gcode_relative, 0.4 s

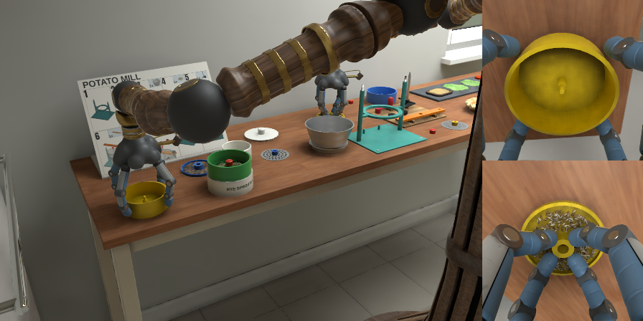R 695 -368 27, 0 0 -100, 0 100 0, 26, tips 0 -22 179, 24 0 179, 0 23 179, -23 0 179. L 642 547 39, 0 0 -100, -92 -39 0, 135, tips 0 76 179, 77 0 179, 0 -79 179, -78 0 179. Base. Camera -348 1081 642, 67 -61 -42, -69 -73 -4

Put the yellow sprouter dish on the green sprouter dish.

T1 G91 G1 X0.7 Y0.1 Z0.0 A0.0 B0.0 C0.0 S7.7
T1 M100 (thumb) 0.0 6.3 -3.7
T1 M100 (index) -8.4 -0.2 -5.1
T1 M100 (middle) 0.1 -8.6 -5.2
T1 M100 (ring) 8.7 0.0 -5.2
T2 G91 G1 X0.4 Y0.0 Z-0.2 A0.0 B0.0 C0.0 S123.7
T2 M100 (thumb) 0.0 -5.0 0.0
T2 M100 (index) -5.6 0.0 0.0
T2 M100 (middle) 0.0 5.5 0.0
T2 M100 (ring) 5.8 0.0 0.0
